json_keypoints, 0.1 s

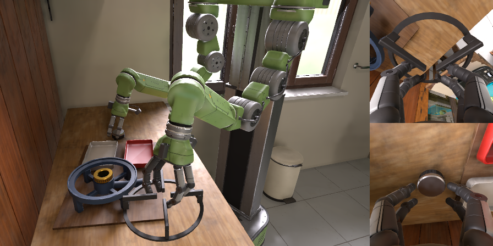R 481 -336 38, 23 -18 -96, 62 78 0, 62, tips 18 -39 147, 18 40 147, -18 39 147, -18 -39 147. L 671 239 161, 30 5 -95, -16 99 1, 43, tips 18 29 146, 18 -30 146, -18 -31 146, -18 29 146. Base. Camera 971 590 582, -64 -63 -44, -71 70 4
{"right": {"points": [453.6, -314.6, 152.4, 455.5, -368.5, 37.6, 506.8, -304.0, 37.7], "thumb": [18.3, -38.9, 146.7], "index": [18.4, 39.6, 146.6], "middle": [-18.4, 39.1, 146.6], "ring": [-18.4, -39.0, 146.6]}, "left": {"points": [635.4, 232.6, 275.6, 666.5, 270.1, 161.5, 676.3, 208.1, 161.0], "thumb": [17.7, 28.8, 145.9], "index": [18.4, -29.9, 146.4], "middle": [-18.4, -31.0, 146.2], "ring": [-18.4, 29.2, 146.4]}, "base": [0.0, 0.0, 0.000]}

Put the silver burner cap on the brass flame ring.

{"right": {"points": [453.2, -314.7, 152.6, 463.1, -358.7, 37.8, 498.6, -314.1, 37.9], "thumb": [18.3, -26.7, 146.7], "index": [18.4, 27.3, 146.6], "middle": [-18.4, 26.8, 146.6], "ring": [-18.4, -26.7, 146.7]}, "left": {"points": [634.8, 232.5, 277.6, 667.1, 262.9, 163.5, 674.6, 215.4, 163.1], "thumb": [19.5, 1.4, 135.7], "index": [11.4, 15.1, 122.4], "middle": [-26.4, 14.0, 123.2], "ring": [-26.4, -13.8, 124.4]}, "base": [0.1, -0.1, 0.000]}
